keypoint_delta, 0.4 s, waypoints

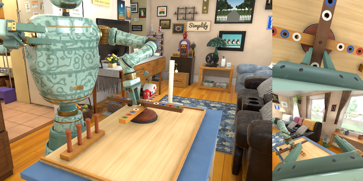R -290 18 694, 98 7 21, 22 -34 -92, 110. L 5 357 1055, 24 96 -12, -44 0 -90, 33. Base. Camera 1230, 0 27 96, 100 -1 0

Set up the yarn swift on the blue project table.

R500500500 L501510501516500529486500469 B500500500
